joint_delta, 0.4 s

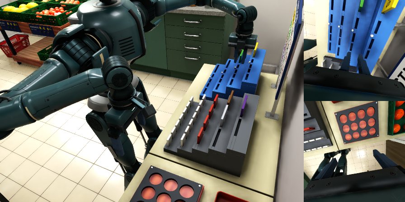R joints 137 89 -124 132 -80 100 -136, 299 -348 283, 0 0 -100, 0 -100 0, 110. L joints 90 57 -94 96 -91 86 -51, 481 303 200, 0 0 -100, 100 0 0, 22. Torso joints 475. Base. Camera 589 -691 756, -41 66 -63, 89 45 -10

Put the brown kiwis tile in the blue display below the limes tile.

R500500500500500500500500 L491367506496497499624500
